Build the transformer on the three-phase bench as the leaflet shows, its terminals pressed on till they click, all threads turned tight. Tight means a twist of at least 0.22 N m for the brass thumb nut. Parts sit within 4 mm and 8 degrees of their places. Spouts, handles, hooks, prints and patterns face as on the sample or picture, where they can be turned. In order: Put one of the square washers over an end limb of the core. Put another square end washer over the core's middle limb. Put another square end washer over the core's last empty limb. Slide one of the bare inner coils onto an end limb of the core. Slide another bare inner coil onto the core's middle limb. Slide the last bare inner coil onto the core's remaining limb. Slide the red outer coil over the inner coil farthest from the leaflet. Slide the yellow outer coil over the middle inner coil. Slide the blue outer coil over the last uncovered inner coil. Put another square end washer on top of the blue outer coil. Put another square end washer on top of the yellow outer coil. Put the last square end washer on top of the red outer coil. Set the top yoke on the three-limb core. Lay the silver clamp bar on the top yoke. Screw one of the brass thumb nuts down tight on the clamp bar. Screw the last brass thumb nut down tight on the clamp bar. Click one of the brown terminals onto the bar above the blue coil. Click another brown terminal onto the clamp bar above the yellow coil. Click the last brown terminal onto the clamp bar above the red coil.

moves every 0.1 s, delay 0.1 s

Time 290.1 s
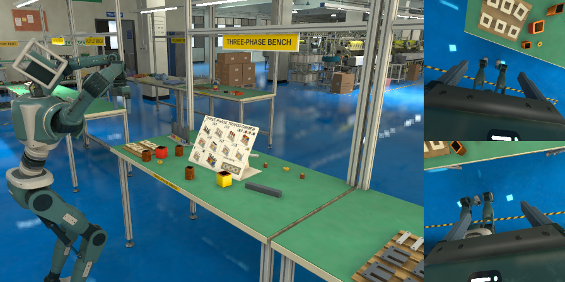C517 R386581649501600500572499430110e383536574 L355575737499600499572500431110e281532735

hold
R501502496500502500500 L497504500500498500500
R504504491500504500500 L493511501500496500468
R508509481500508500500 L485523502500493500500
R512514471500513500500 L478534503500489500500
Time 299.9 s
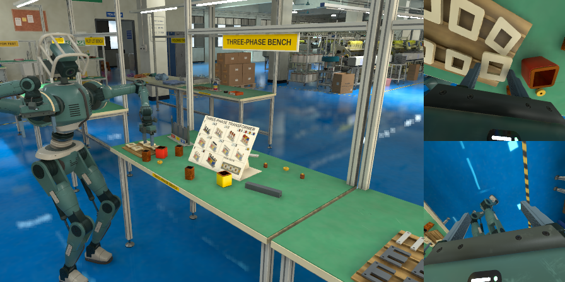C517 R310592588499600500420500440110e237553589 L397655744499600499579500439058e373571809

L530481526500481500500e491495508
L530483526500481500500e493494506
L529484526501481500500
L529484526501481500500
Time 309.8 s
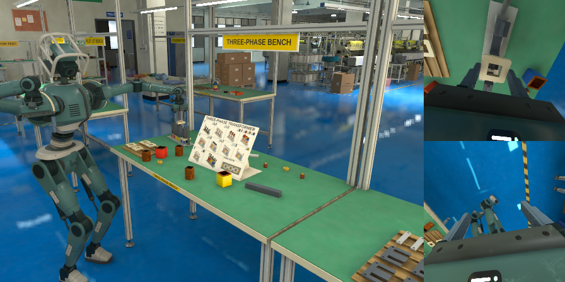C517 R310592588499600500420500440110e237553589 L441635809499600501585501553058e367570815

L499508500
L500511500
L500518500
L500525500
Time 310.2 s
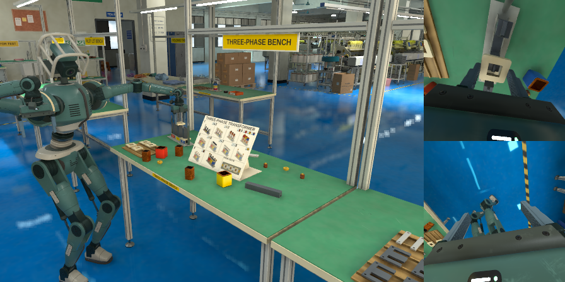C517 R310592588499600500420500440110e237553589 L441638809499600501585501553058e367571816

L500532500
L500536499
L500536500
L500532500
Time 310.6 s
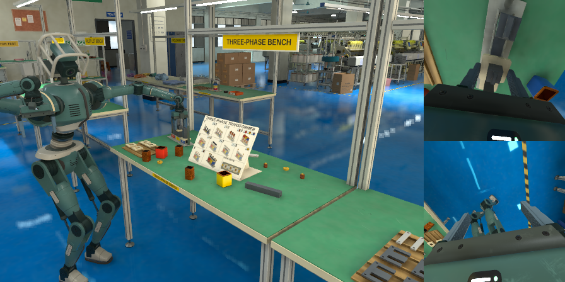C517 R310592588499600500420500440110e237553589 L440651809499600501585501553058e369575814

L500522500
L500512500
hold
L500501499
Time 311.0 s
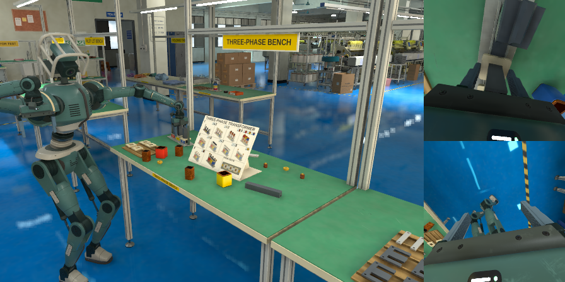C517 R310592588499600500420500440110e237553589 L440661809499600501585501553058e371578812

hold
hold
L500502500500500500513
hold
L500501500
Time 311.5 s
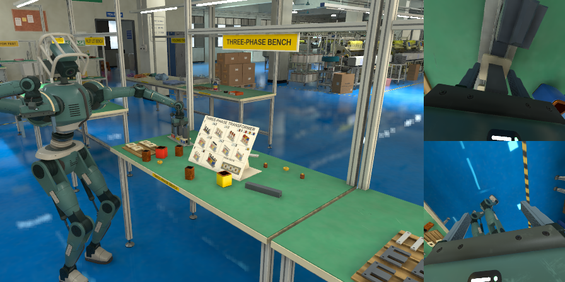C517 R310592588500600500420500440110e237553589 L440661809499600500585501553065e371578812

hold
L500496500
L500488500
L499473498
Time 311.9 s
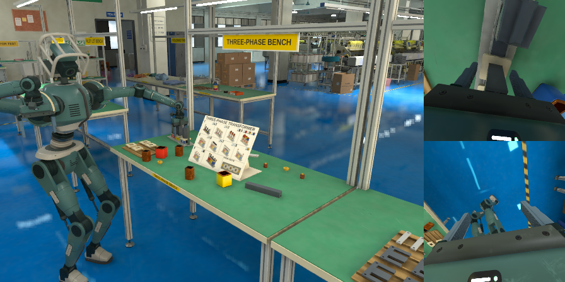C517 R310592588499600500420500440110e237553589 L440660809499600501585501553071e371578812

L496459497e490484509
L492452494500499500506e486484512
L488454489e485486512
L480467482500498500500
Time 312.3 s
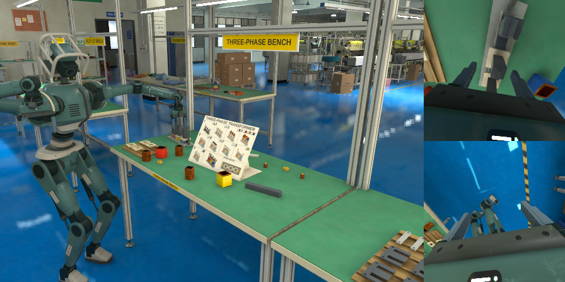C517 R310592588499600500420500440110e237553589 L438643807499600500584500554077e367573816

L471484474500497501500
L464501470499497501500
L463513467499497500500
L463521467500496500500
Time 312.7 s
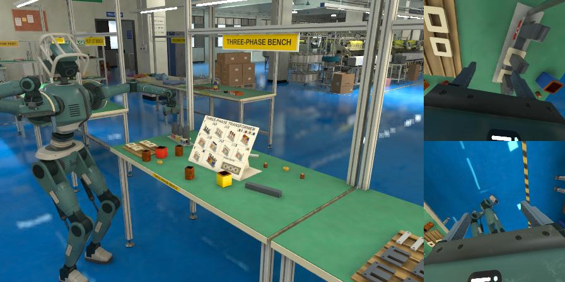C517 R310592588499600500420500440110e237554589 L426638796499600500582500557077e358572823

L463525466500496501500
L463526467499497501500
L463526467499497501500
L463525468500497500500
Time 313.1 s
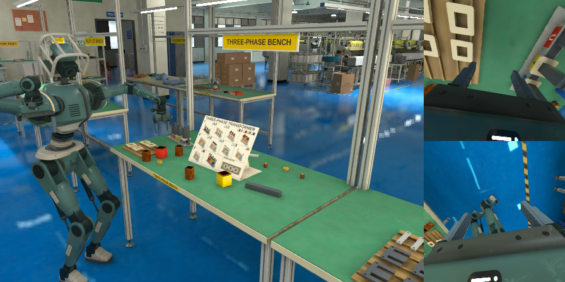C517 R310592588499600500420500440110e237554589 L410648782499600500579500561077e353575826

L465524468500497500500
L469521472499497500500
L478516480499497501500
L487509488
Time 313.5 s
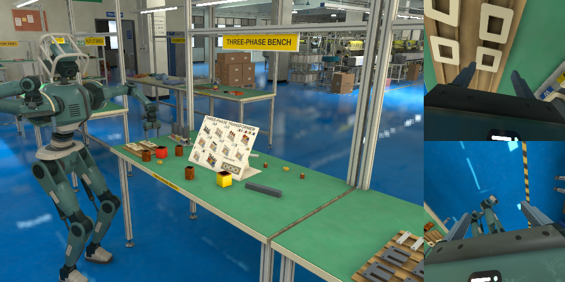C517 R310592588499600500420500440110e237554589 L396657770499600500576501565077e353577826

L495504495
L499501499
hold
hold
L500507501
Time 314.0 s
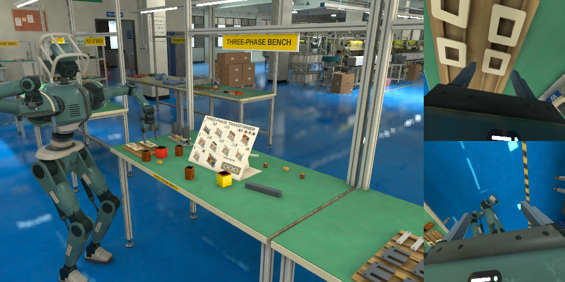C517 R310592588499600500420500440110e237554589 L394659768499600500576501565077e354577825

L500513501
L500515501501501500500
L500512500
L500507500500500499500
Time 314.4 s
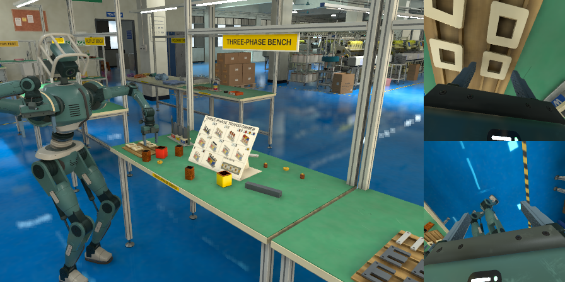C517 R310592588499600500420500440110e237554589 L394663768499600500576501565077e356578825

hold
hold
L500500500500500500476
hold
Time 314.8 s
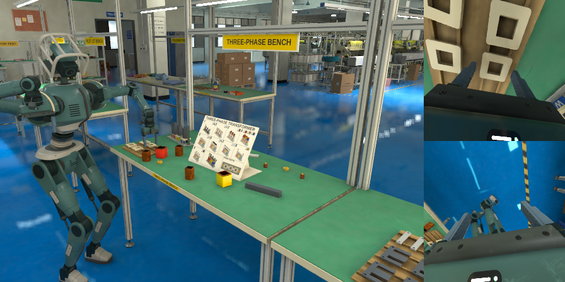C517 R310592588499600500420500440110e237554589 L394665768499600500576500565077e356578824

hold
hold
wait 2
L501499500500500500494
L502493503
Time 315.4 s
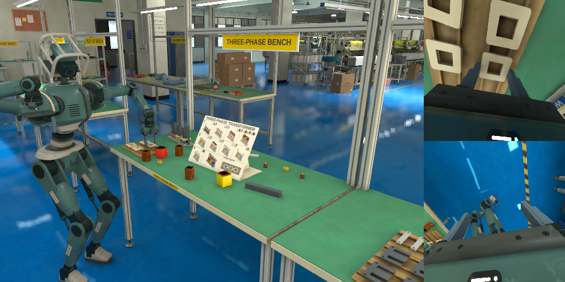C517 R310592588499600500420500440110e237554589 L394665768499600500576500565058e356578824

L505485507500501500500
L511477517
L518473528500502500500
L523473537500503500500
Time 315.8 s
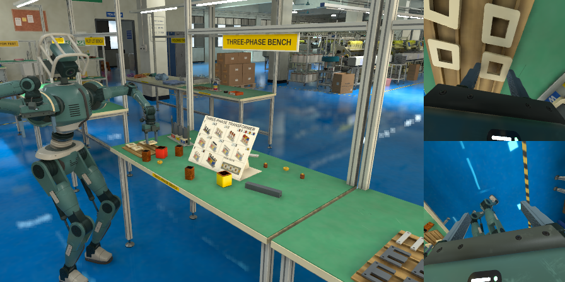C517 R310592588499600500420500440110e237554589 L397659772499600500577500564058e353578826

L525476541500503500500
L527477542501503500500
L527476542501503500500
L527476542501503500500
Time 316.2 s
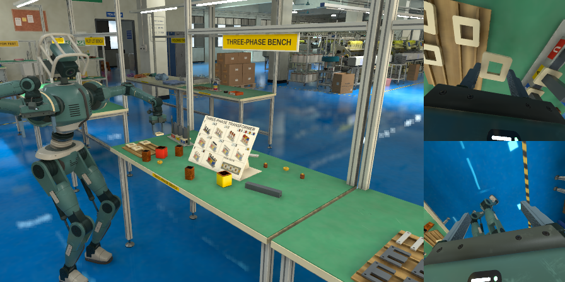C517 R310592588499600500420500440110e237554589 L407649788499600500579501561058e347578829

L526477542500503500500
L527477542500503500500
L527478542501503500500
L527484542501504500500e516492491
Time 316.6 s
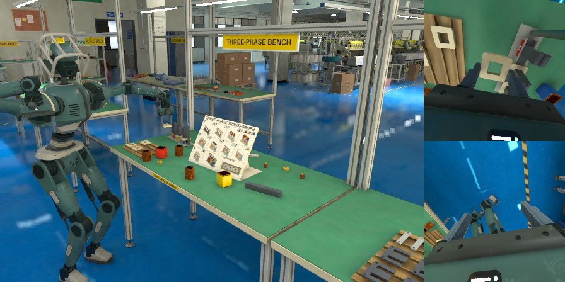C517 R310592588500600500420500440110e237554589 L418639806499600500582501558058e348577829

L526491541e517491490
L521498532501502499500e515493490
L515502522501502499500
L508502511
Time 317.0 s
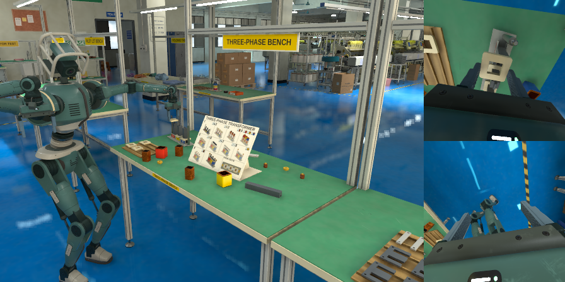C517 R310592588500600500420500440110e236553589 L429634822499600500584501554058e355574825

L503501504
hold
hold
L499502500
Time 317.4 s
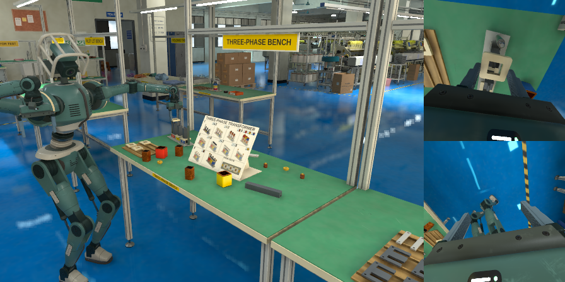C517 R310592588499600500420500440110e237553589 L431635824499600501585500553058e357573824

L499505500
L499508500
L500511499
L500518499
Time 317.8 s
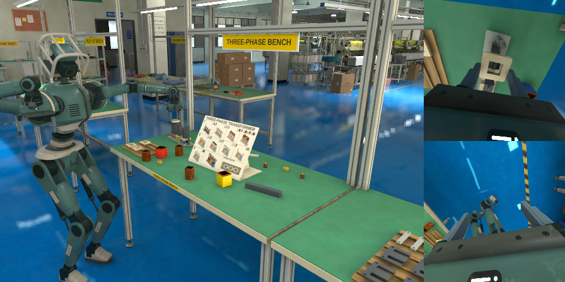C517 R310592588499600500420500440110e237553589 L431637824499600501585500553058e357574824

L500526500
L500532501
L500536500
L500536499
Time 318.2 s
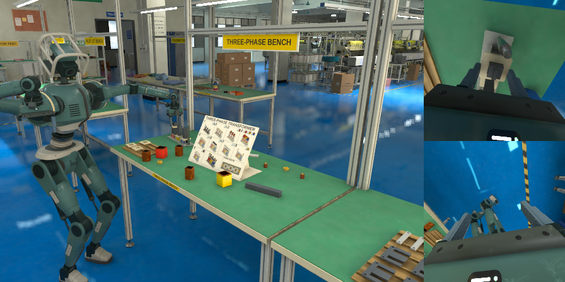C517 R310592588499600500420500440110e237553589 L431649824499600501585501553058e358575823

L500532500
L500522500
L500512500
hold
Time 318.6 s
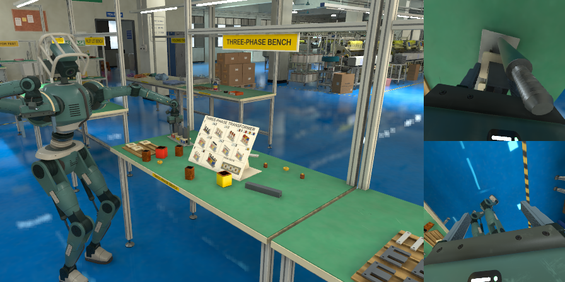C517 R310592588499600500420500440110e237553589 L431660824499600501585500553058e361578821

hold
hold
L500501500500500500513
hold
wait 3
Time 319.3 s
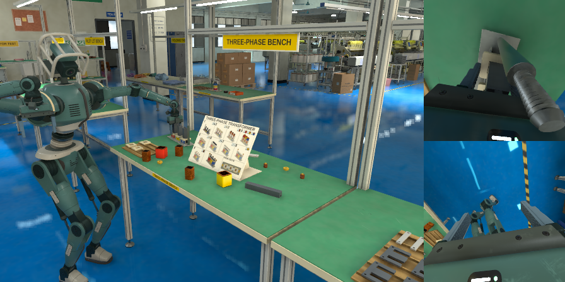C517 R310592588499600500420500440110e237553589 L430661824499600500585500553058e361578821

hold
hold
hold
L500495500
L500486500
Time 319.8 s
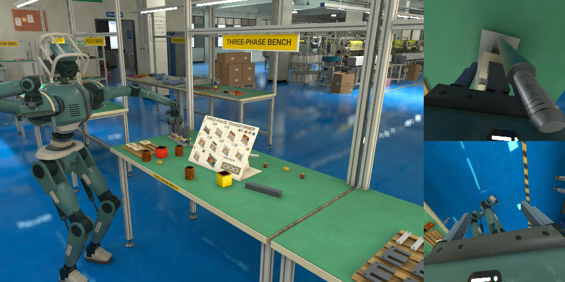C517 R310592588499600500420500440110e237553589 L430661824499600500585500553071e361578821

L500472499
L501458497500501500500
L502453489500503501488
L504456478500506501500
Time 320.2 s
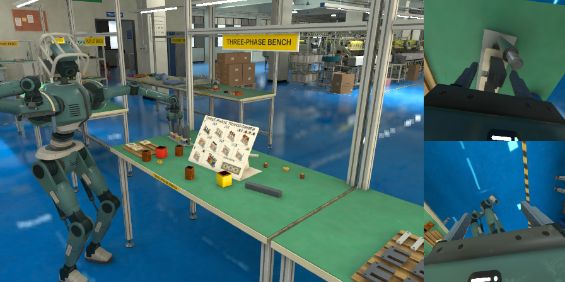C517 R310592588499600500420500440110e237553589 L431650824499600500585500553071e358576823

L506468465500510500500e504490496
L508481454500514500500e511489492
L510491447500515500500
L510498444500516500500
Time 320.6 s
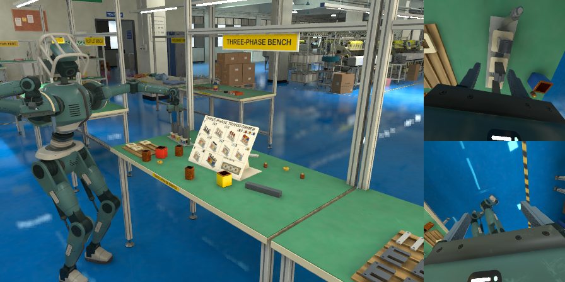C517 R310592588499600500420500440110e237554589 L433636811499600501591500541059e360572822

L510501444500516500500
L510501444500516500500
L510502444499516500500
L509505445499516500500
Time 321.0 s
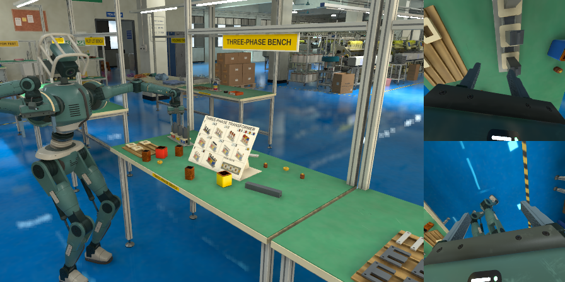C517 R310592588499600500420500440110e237554589 L437636787499600501598500519059e369570814

L509510445500516500500
L510514446500515500500e525498468
L509517447500515500500
L509517447500515500500
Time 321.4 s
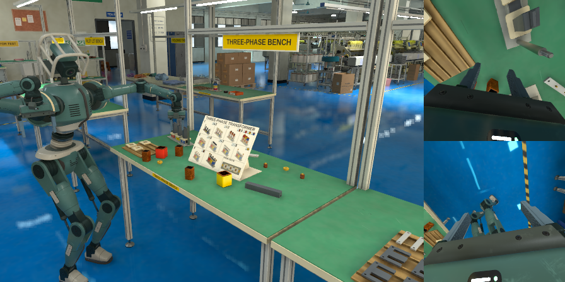C517 R310592588499600500420500440110e237554589 L441640764499600501600501496059e379569803

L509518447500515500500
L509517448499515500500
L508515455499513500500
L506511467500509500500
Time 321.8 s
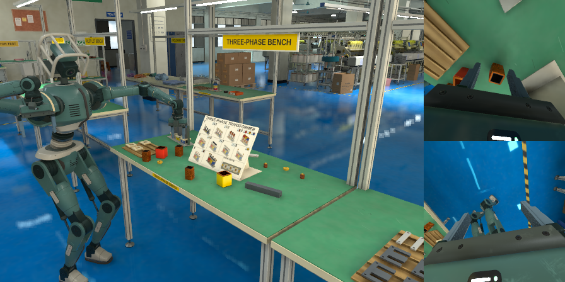C517 R310592588499600500420500440110e237554589 L444647742499600501597501474059e388572786

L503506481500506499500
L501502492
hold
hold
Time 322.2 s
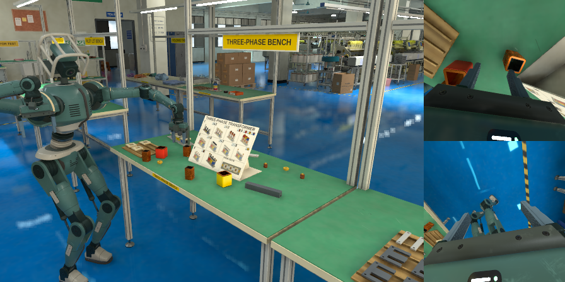C517 R310592588499600500420500440110e237554589 L446650732499600501594501465059e391575778

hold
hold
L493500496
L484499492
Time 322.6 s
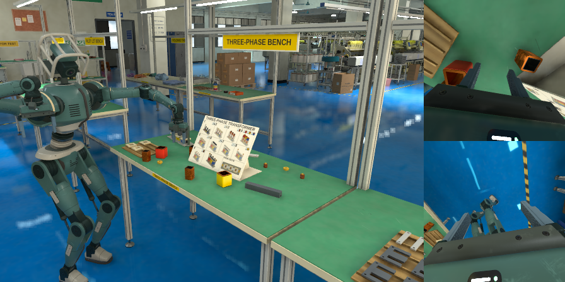C517 R310592588499600500420500440110e237554589 L446650732499600501594501465059e391575779

L470499486
L460499481
L453500478500500501500e497489507
L452500477e498491504
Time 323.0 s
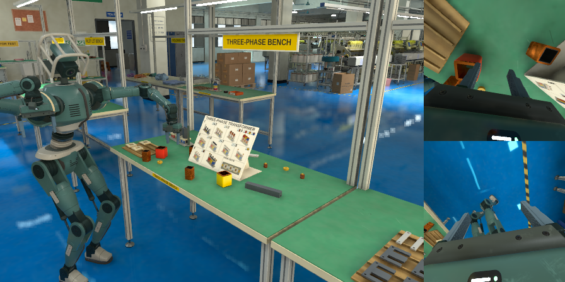C517 R310592588499600500420500440110e237554589 L434650727500600500594500465059e389573782

L451500476e499493501
L451500477
L452500477
L455501478
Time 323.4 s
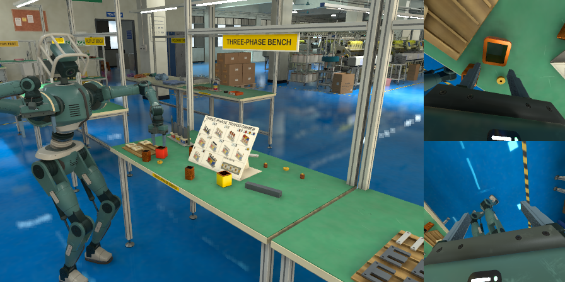C517 R310592588499600500420500440110e237554589 L414650717499600501594501465059e389569783

L465501483
L476500488
L488500494
hold
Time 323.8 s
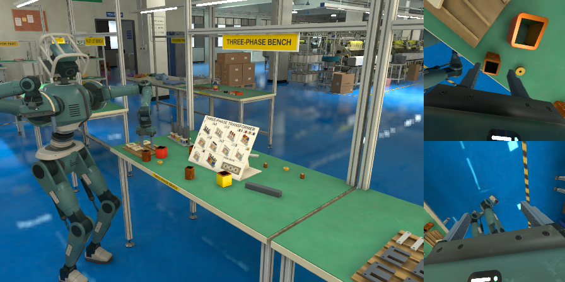C517 R310592588499600500420500440110e237554589 L399650710499600501594501465059e390569780

hold
hold
L500507500
L500515500
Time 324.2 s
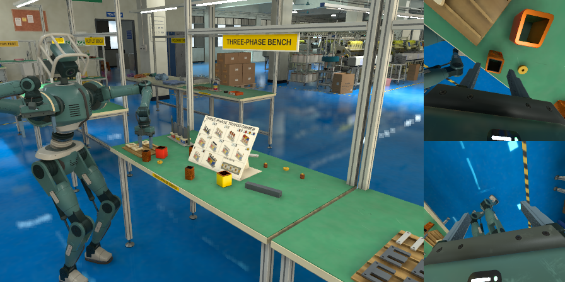C517 R310592588499600500420500440110e237554589 L398650710499600500594501465059e390569780

L500522500
L500524500
L500520501
L500512501
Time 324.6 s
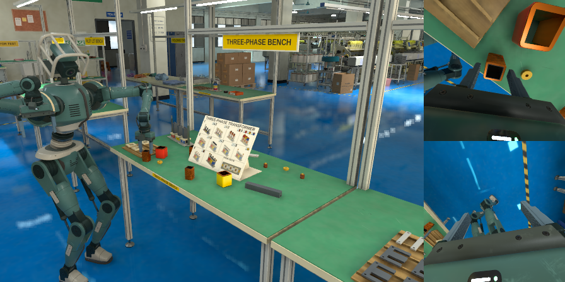C517 R310592588499600500420500440110e237554589 L398659710499600501594502465059e391573778

L501505500
hold
hold
L500500500500500500476
